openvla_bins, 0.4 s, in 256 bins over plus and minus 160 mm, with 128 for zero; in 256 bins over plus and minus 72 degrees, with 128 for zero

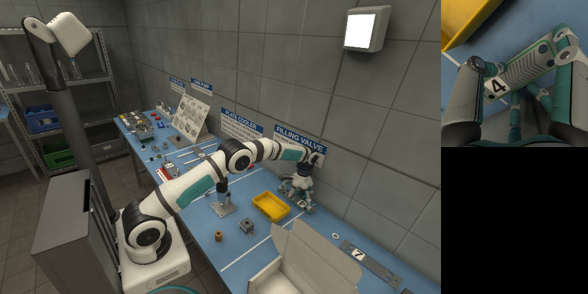R 387 252 1065, 0 86 51, 83 -28 48, 49, tips 0 -33 146, 90 -29 145, 18 27 146, -18 27 146, -90 -29 145. Base. Camera 786, 0 -86 -51

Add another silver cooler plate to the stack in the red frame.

127 93 107 128 128 128 56 128 128 128 128 128 128 128 128 128 128 128 128 128 128 128 128 128 128
